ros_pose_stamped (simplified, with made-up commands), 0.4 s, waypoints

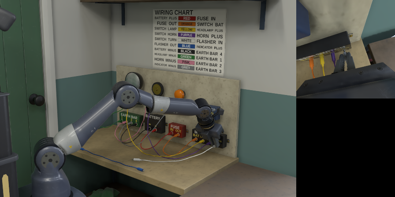R 713 -330 850, 54 0 -84, -1 -100 0, 10. Base. Camera -748 -1180 1432, 74 63 -22, 65 -76 0
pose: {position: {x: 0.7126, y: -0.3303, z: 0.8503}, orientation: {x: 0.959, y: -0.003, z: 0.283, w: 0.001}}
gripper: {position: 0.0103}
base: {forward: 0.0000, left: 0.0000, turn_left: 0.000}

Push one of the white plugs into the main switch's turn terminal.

pose: {position: {x: 0.7257, y: -0.3297, z: 0.8507}, orientation: {x: 0.958, y: -0.002, z: 0.285, w: -0.001}}
gripper: {position: 0.0000}
base: {forward: -0.0002, left: 0.0000, turn_left: 0.000}
